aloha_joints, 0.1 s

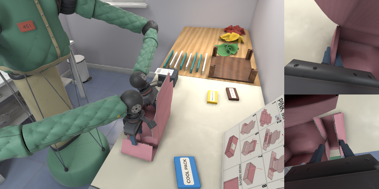R joints 61 29 -78 96 68 -87 49, 757 -29 75, -2 6 -100, 26 -96 -7, 55. L joints 52 49 -82 114 23 -79 88, 720 221 26, 54 16 -83, 26 -96 -2, 10. Torso joints 783. Base. Camera 1113 -411 699, -50 62 -61, 80 59 -6
[0.905, 0.847, -1.435, 1.996, 0.408, -1.378, 1.531, 0.09, 1.071, 0.515, -1.359, 1.673, 1.180, -1.517, 0.848, 0.50, 0.783, 0.000, 0.000, 0.000]

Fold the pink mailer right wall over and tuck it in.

[0.900, 0.837, -1.444, 1.987, 0.381, -1.387, 1.540, 0.07, 1.080, 0.552, -1.340, 1.695, 1.203, -1.517, 0.828, 0.29, 0.783, 0.000, 0.000, 0.000]
